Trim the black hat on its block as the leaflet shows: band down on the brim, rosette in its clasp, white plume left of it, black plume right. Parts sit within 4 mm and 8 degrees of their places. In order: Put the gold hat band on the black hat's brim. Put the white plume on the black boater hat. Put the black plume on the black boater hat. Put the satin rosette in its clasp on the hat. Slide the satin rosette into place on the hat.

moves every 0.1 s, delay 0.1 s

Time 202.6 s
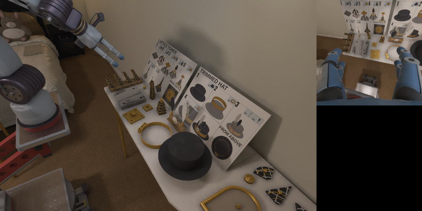C540 R447589434538579548566513426126t518426647i518574647m482574647r482426647e334509412

hold
B496500497
B487500488
B474500476
B461500465
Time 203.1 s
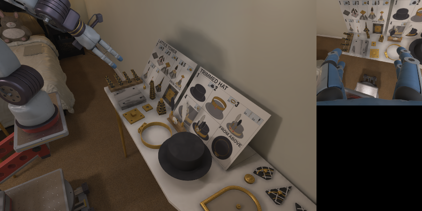C540 R445589429539579547565513425126t518426647i518574647m482574647r482426647e333509411

B450499455
B442497447
B436494441
B434491438
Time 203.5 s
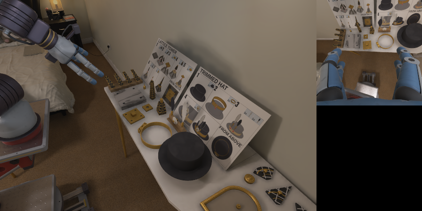C540 R433589400544579542554513417126t518426647i518574647m482574647r482426647e321509398

B434489438
B439487440
B445485445
B454486452
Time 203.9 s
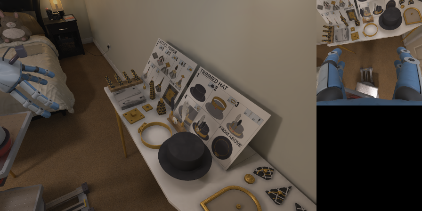C540 R414589360551579533539513409126t518426647i518574647m482574647r482426647e302509378

B463487462
B475490473
B486494485
hold
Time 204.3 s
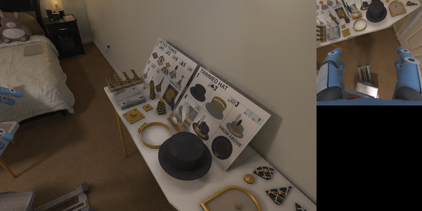C540 R401589337554579528530513406126t518426647i518574647m482574647r482426647e290509365

hold
hold
R507501501497495501500t500503500i500497500m500497500r500503500 B499500499
R517503503494489502500t500507500i500493500m500493500r500507500
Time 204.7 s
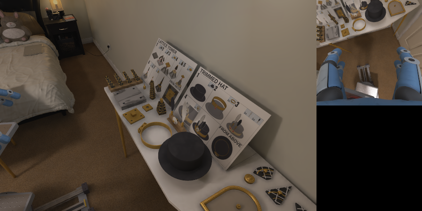C540 R401589337554579528530513405126t518426647i518574647m482574647r482426647e289509364

R531507506490480503500t500510500i500491500m500491500r500509500
R541510511486472504500t500510500i500490500m500490500r500510500
R551515517483466505500t500509500i500490500m500490500r500510500
R557519523482464504500t500507500i500489500m500489500r500511500
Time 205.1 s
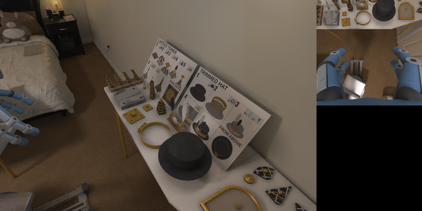C540 R413593340541586529558500418108t518438647i518562647m482562647r482438647e302506355

R558524528482464503500t500505500i500489500m500489500r500511500
R555526532483465502500t500505500i500489500m500489500r500511500
R552527536484466501500t500506500i500496500m500496500r500504500
R549528539486468500500t500507500i500496500m500496500r500504500
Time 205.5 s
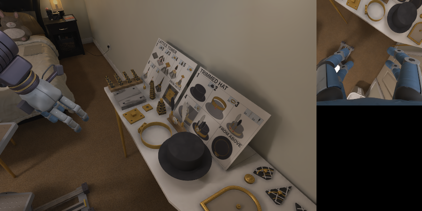C540 R435602351523595522590488458087t518446647i518549647m482549647r482451647e331507347

R544530543487469500500t500501500i500499500m500499500r500501500
R541531545487470500500t500505500i500485499m500485499r500515499
R537532548487471499500t500499500i500499500m500499500r500501500
R534532550488472499500t500502500i500501500m500501500r500499500
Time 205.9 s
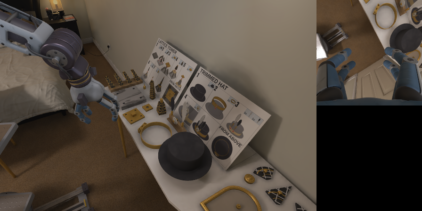C540 R453615369514598512599485503074t518452647i518541647m482541647r482459647e355514352

R530534552489473499500t500502500
R527535552489474499500
R523535554489474498500
R520535555489475498500
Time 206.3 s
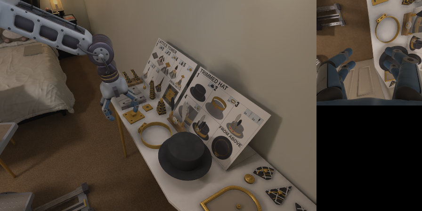C540 R465629389513599500590488542076t518453647i518545647m482545647r482455647e373525365

R516535556490475498500
R513535556490476498500
R509533553491477498500
R506531548492480498500
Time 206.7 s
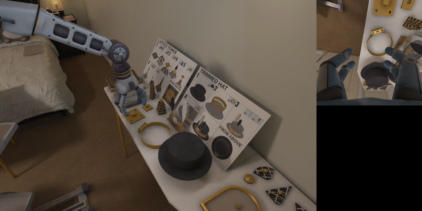C540 R471643412517598491569495572076t518454647i518545647m482545647r482455647e383538380

R503523535494485499500
R502516524496490499500
R501507511
hold
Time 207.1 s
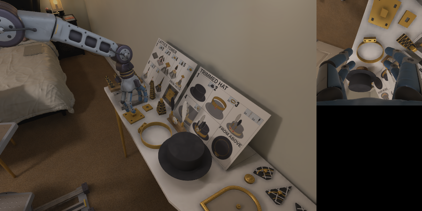C540 R472651425520597486554500584076t518454647i518545647m482545647r482455647e387547391

hold
R500500500
R501504500e501503500
R502512500e503509500
R502521500e505515500
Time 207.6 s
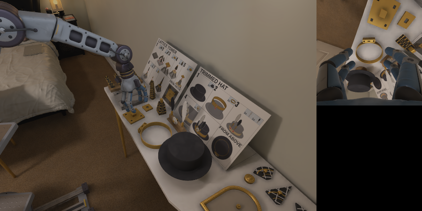C540 R473652425520597487554500584076t518454647i518545647m482545647r482455647e387548392

R501527500e505518501
R500525501e504517501
R499522500e503516500
R500520500e502516499
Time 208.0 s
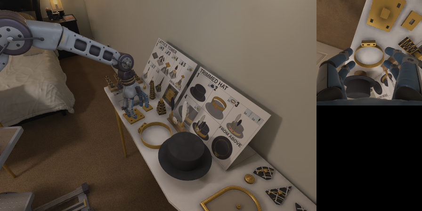C540 R473662426520597487554500584076t518454647i518545647m482545647r482455647e389555392

R500523500e503517500
R499520500e502516500
R498518500e501515499
R499514499e499514498
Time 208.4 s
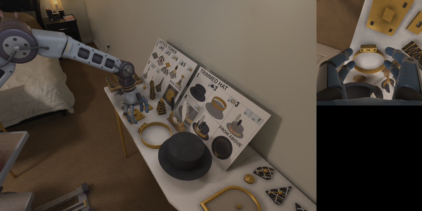C540 R473670426520597487554500584076t518454647i518545647m482545647r482455647e390562392

R499507500500499500500
hold
hold
R500502500
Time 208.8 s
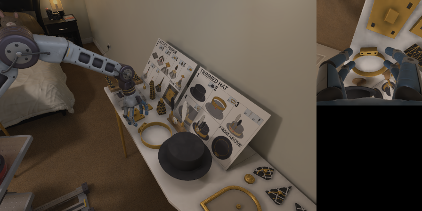C540 R472673426521597487553500585076t518454647i518545647m482545647r482455647e390565392

hold
hold
R500510499
R501519498500500501500
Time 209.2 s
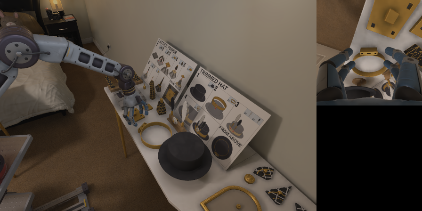C540 R472674426521597487553500585076t518454647i518545647m482545647r482455647e390565392

R502526497
R503524497
R504522497
R504517497
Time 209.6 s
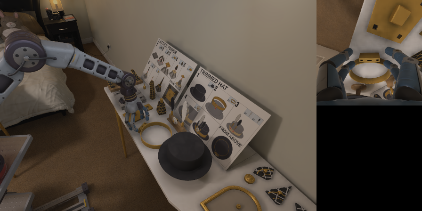C540 R473684424520597487553501585076t518454647i518545647m482545647r482455647e393569393

R503510498
hold
hold
hold
Rt500503500i500497500m500497500r500503500
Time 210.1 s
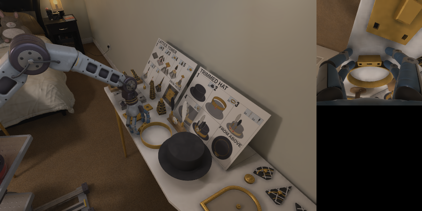C540 R474687424520597487553500585076t518454647i518545647m482545647r482455647e395572393

Rt500507500i500493500m500493500r500507500
Rt500510500i500490500m500490500r500510500
Rt500511500i500489500m500489500r500511500
Rt500507500i500499500m500499500r500501500
Rt500507498i500489498m500488498r500512498
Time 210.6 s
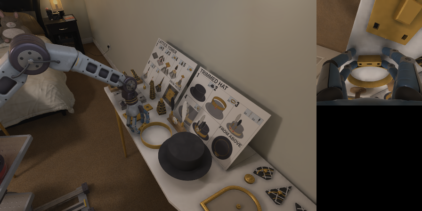C540 R474687424520597487553500585057t518464647i518536647m482537647r482463647e395572393

Rt500516495i500474492m500472492r500528492
Rt500526491i500459484m500457484r500543484
Rt500522492m500457483r500543483
Rt500488504i500519506m500495500r500505500
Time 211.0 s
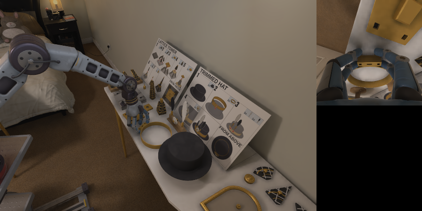C540 R474687424520597487553500585013t518482642i518511640m482535646r482465646e395572393

Rm500494500r500506500
Ri500526509m500493500r500507500
Rm500491500r500509500
Rm500489499r500510499
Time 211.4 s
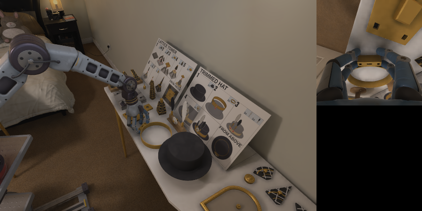C540 R474687424520597487553500585039t518472646i518527646m482536647r482464647e395572393

Rm500488499r500512499
R500500500m500487498r500513498
R500495500m500486498r500514498
R499488500499500499500m500485498r500515498
R499477500498500497500m500484497r500516497
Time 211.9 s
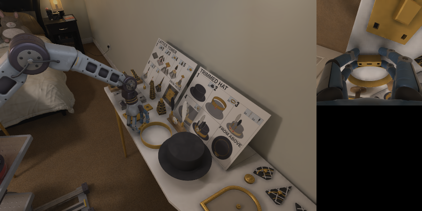C540 R474686424520597487553500585043t518470646i518530646m482536647r482464648e395571393

R499469501497500495500m500483497r500517497
R500464500496500494500m500482497r500518497
R500465500496500494500m500481496r500519496
R500472500497500496500m500480496r500520496
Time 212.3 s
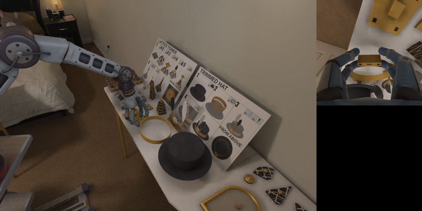C540 R474673424527595483553500585043t518470646i518530646m482535648r482465648e390565392

R500481501498500497500m500479495r500521495
R500491500
Rm500478494r500522494
Rm500477494r500523494
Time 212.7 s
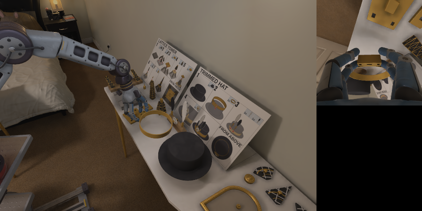C540 R474667424530593481553500585043t518470646i518530646m482535647r482465647e386561392

Rm500476494r500524494
Rm500475494r500525494
Rm500474493r500526493
Rm500473493r500527493
R501497498500499500500r500528492
R501492494500497500500m500472492
R502484487500493500500m500471492r500529492
R503476480500488500500m500470491r500530491
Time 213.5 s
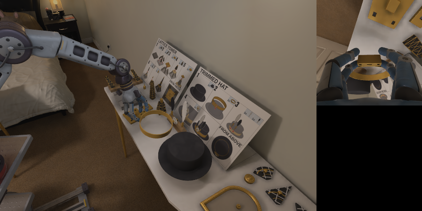C540 R474665423530593481552500585043t518470646i518530646m482535647r482465647e386560391

R505469473500484499500m500469491r500531491
R507466467500481499500m500468490r500532490
R510467463500480500500
R512471460499480500500m500467489r500533489
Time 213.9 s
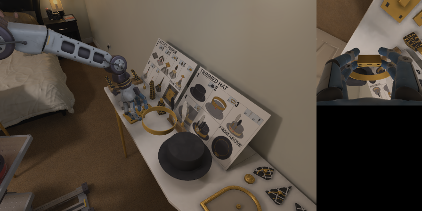C540 R476654413534593488533500594043t518470646i518530646m482535647r482465647e381552381

R514476458499480499500m500466489r500534489
R516481457500480499500m500465489r500535489
R519485456500480499500m500465488r500535488
R521489454500480500500m500464488r500536488
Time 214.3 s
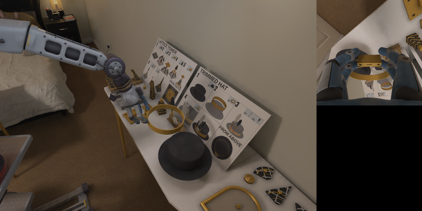C540 R482644396537593498505500600043t518470646i518530646m482535647r482465647e378547370

R523494453500480500500m500463487r500537487
R525499451500480499500
R528504451500480499500m500462486r500538486
R529507451500480499500m500461486r500539486
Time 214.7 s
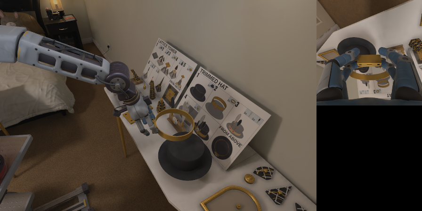C540 R491641378536593509477499597043t518470646i518530646m482535647r482465647e382548359

R527511456501482499500m500460485
R522512464501486499500r500540485
R516515475500491499500m500459485r500541485
R509517487499495500500
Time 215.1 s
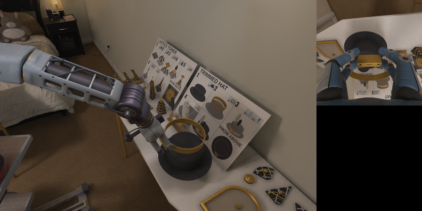C540 R502645361533592519454498589043t518470646i518530646m482535647r482465647e392556349

R503514496
hold
R499501500500500499500
hold
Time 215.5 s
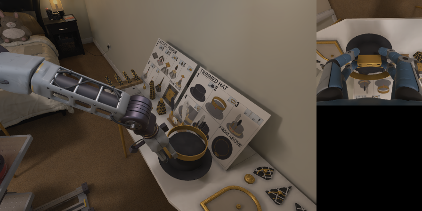C540 R504650357532593520450499587043t518470646i518530646m482535647r482465647e396559348

hold
hold
R500504500501501499500
R500509500501501498500
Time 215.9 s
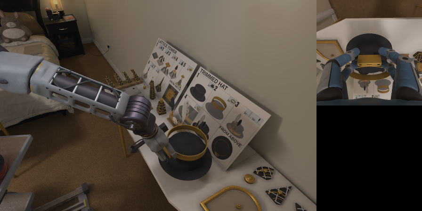C540 R504650357533592520450499587043t518470646i518530646m482535647r482465647e396559348

R500514500
R500515501
R500517501
R500518500
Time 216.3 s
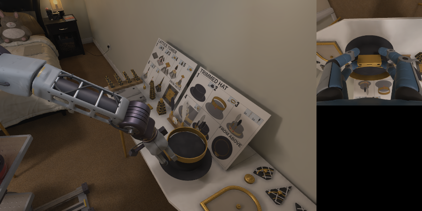C540 R505655357535592520451499587043t518470646i518530646m482535647r482465647e396560348

R500521500
R500522500500500501500
R500521500499500502500
R500519500499501502500
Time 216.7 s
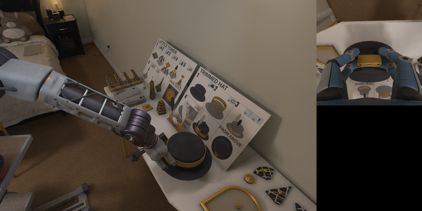C540 R504663358534592520451499587043t518470646i518530646m482535647r482465647e399562347

R500515500498500502500
R500510500498500502500
R500506500499500502500
hold
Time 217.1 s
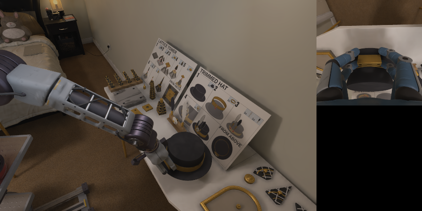C540 R504669357531593518451500587043t518470646i518530646m482535647r482465647e402566348

hold
hold
Rt500495500i500505500m500462486r500538486
Rt500492500i500508500m500466488r500534488
Rt500489501i500511501m500470490r500530490
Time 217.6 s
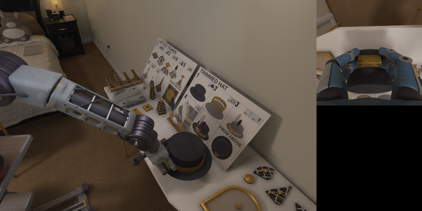C540 R504670357530594518451499587045t518469646i518530646m482535647r482465647e402566348

Rt500489501i500512501m500474492r500526492
Rt500491500i500509500m500477493r500523493
Rm500479494r500521494
Rm500481495r500519495
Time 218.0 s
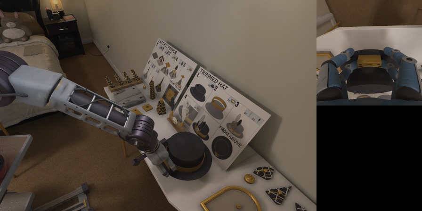C540 R504670357530594518451499587071t518456647i518543647m482535646r482465646e402566348

Rm500483495r500517495
Ri500501500m500484496r500515496
Rm500486497r500513497
Rm500488498r500511498
Rm500490498r500510498
Rm500492499r500508499
Rm500494499r500506500
Rm500496500r500504500
Rm500498500r500502500
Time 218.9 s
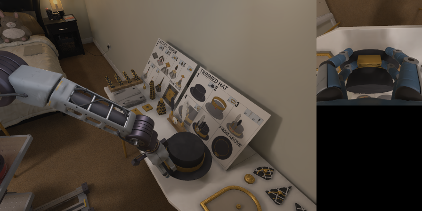C540 R504670357530594518451499587076t518454647i518546647m482536646r482464646e402566348

Rm500501500r500501500
Rm500502500r500499500
Rm500503500r500498500
Rm500504501r500496501
Rm500506501r500493501
Rm500506500r500493500
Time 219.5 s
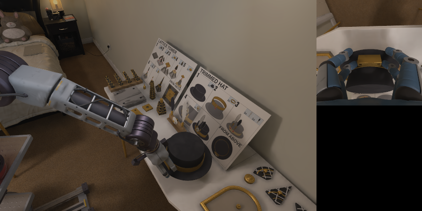C540 R504670357530594518451499587076t518454647i518546647m482540647r482460647e402566348

Rm500505500
hold
hold
hold
R496493498t500503500i500497500m500497500r500503500
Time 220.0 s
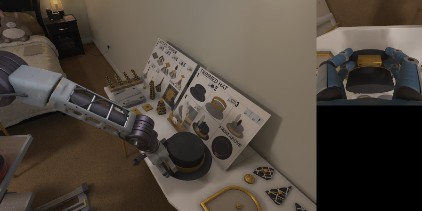C540 R504670357530594518451499587076t518454647i518546647m482546647r482454646e402566348

R492485496t500507500i500494500m500494500r500507500
R486478493t500510500i500490500m500491500r500510500
R482479493t500511500i500489500m500489500r500511500
R480485504t500511500i500488500m500488500r500511500
